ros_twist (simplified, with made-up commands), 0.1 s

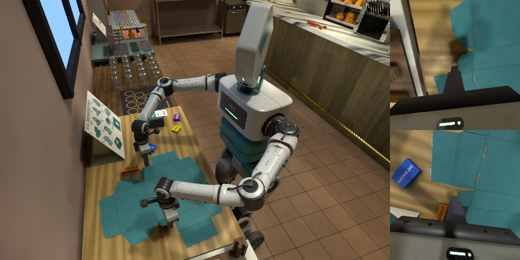R 536 -182 61, -1 0 -100, 3 100 0, 0. L 550 202 62, 0 1 -100, -4 -100 -1, 0. Base. Camera 681 703 1008, -34 -69 -64, -90 44 0

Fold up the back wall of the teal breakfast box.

right_twist: {linear: {x: -0.003, y: -0.072, z: -0.074}, angular: {x: 0.54, y: -0.01, z: 0.00}}
right_gripper: {position: 0.000}
left_twist: {linear: {x: 0.005, y: 0.073, z: -0.075}, angular: {x: -0.47, y: 0.02, z: 0.00}}
left_gripper: {position: 0.000}
cmd_vel: {linear: {x: 0.000, y: 0.000}, angular: {z: 0.00}}
